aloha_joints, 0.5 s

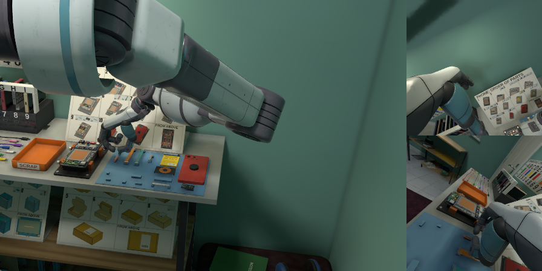R joints 58 41 -68 88 86 -53 -47, 652 -114 28, 1 0 -100, 20 98 0, 0, tips 24 45 133, 27 72 135, 8 54 93. L joints 88 23 -55 101 47 -105 58, 726 -4 509, 0 0 -100, -100 0 0, 119, tips 22 14 152, 30 -130 154, 6 -130 154. Torso joints 553. Camera -634 -375 707, 91 -1 -42, 2 -100 7
[1.542, 0.400, -0.966, 1.762, 0.824, -1.831, 1.012, 1.00, 0.022, 0.014, 0.152, 0.030, -0.130, 0.154, 0.006, -0.130, 0.154, 1.017, 0.720, -1.185, 1.530, 1.495, -0.919, -0.817, 0.00, 0.024, 0.045, 0.133, 0.027, 0.072, 0.135, 0.008, 0.054, 0.093, 0.553]

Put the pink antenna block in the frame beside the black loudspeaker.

[1.541, 0.400, -0.966, 1.761, 0.824, -1.830, 1.012, 1.00, 0.022, 0.014, 0.152, 0.030, -0.130, 0.154, 0.006, -0.130, 0.154, 1.009, 0.720, -1.186, 1.532, 1.490, -0.912, -0.817, 0.00, 0.024, 0.046, 0.132, 0.027, 0.072, 0.135, 0.008, 0.054, 0.094, 0.553]
